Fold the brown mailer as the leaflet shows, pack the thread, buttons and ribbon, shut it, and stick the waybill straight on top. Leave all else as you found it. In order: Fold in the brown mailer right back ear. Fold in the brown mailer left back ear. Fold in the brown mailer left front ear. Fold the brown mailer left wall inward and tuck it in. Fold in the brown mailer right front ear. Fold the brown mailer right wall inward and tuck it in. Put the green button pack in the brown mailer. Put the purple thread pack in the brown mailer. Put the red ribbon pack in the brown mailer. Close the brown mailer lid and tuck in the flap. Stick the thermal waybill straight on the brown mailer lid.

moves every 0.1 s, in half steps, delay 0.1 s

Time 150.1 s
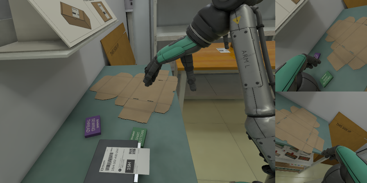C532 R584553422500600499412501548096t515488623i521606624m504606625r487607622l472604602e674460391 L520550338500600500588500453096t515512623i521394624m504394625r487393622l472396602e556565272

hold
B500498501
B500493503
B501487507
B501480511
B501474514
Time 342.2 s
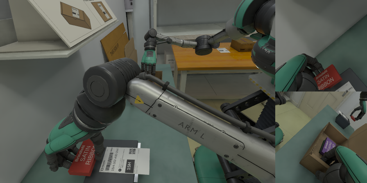C532 R514593429498600497489497401003t515540622i521558625m504559624r487558621l472558610e592565469 L468569303499600500599501485040t516483624i521428625m504428625r487429621l472412610e564546261

Ri500480491l500499499 L549500589
L549498589e490506514
Rt503527486i498482492 L549500589
Rt502528485i494487494l500498500 L547500589
L545502590
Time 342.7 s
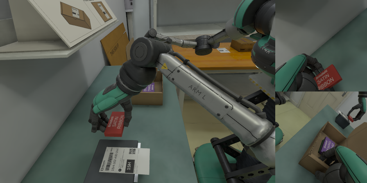C532 R513592429498600497489497401004t516539623i525558625m504558624r487558621l472558609e592565469 L482569327499600500599501485040t516483624i521428625m504428625r487429621l472412610e562549265

Ri496483493 L540504593
Rt502527486i497481492l501500500 L538506592
L538506592499500498500
L538506592t499483497r501502500l500498499e471506556
Rt502527486i495483492l501499499 L537506594
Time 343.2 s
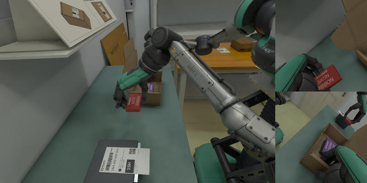C532 R513593429498600497489497401003t516540622i526559625m504558624r487558621l472558609e592565469 L493570352500600500599500485040t516483624i521428625m504428625r487429621l472412610e554553279

L535506594
L533506593
Ri497481491 L527506593
L518510597
L509512598e485492581
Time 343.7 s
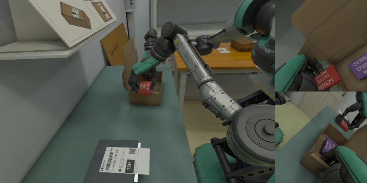C532 R514593429498600497489497401003t516540622i524559625m504559624r487558621l473558609e592565469 L502572378500600500599500485040t515483624i521428625m504428625r488428622l473414610e549554300

L507510598e489488582
L505516591e497492576
L505526576
L503540553
L503554526
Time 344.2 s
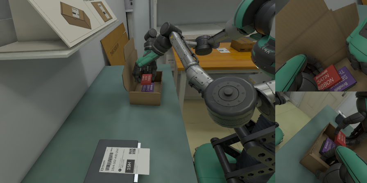C532 R513593429498600497489497401003t516540622i524559625m504559624r487558621l473558609e592565469 L504577402501600499599499485040t515483624i521428625m504428625r488428622l473414610e549553319

L501552504
L501538498
L499520498t500491499i499505499m500503499r500502500l500498500
L500508500t501500500i500501500m500501500r500501500l500500501
Rt503527486 Lt500501500i500499500m500499500r500499500l500499500
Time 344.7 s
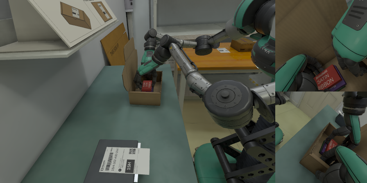C532 R513593429498600497489497401003t516540622i524559625m504559624r487558621l473558609e592565469 L504587404500600500599500485041t515483624i521428625m504428625r488428622l473413610e550557318

Lt500501500i500498500m500498500r500498500l500499500
Lt500501500i500497500m500497500r500497500l500497499
Lt500502500i500497500m500497500r500496500l500497499
Lt500506500i500493500m500492500r500491500l500494498
Lt500505500l499494498
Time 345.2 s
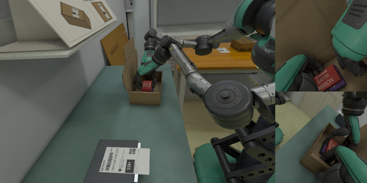C532 R513593429498600497489497401003t516540622i524559625m504558624r487558621l473558609e592565469 L504588404500600500599500485050t515487624i521423625m504423625r488422622l473410609e550557318

Lt500503500i500495500
Rt504527486i495480491m500493497l499500500 Lt500499500m500497500l499500500
Ll500502501
Lm499498500l500503501
Rt504527486i503478490l501499500 Lm499500500l500503501
